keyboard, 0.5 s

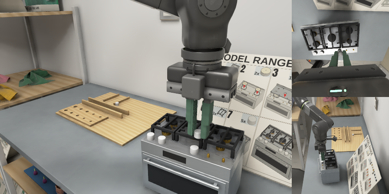R 90 216 379, 0 100 0, 83 0 -56, 15. Base. Camera 393, -1 36 93, 100 4 0

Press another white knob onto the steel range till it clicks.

> d13 f18 s16 x15
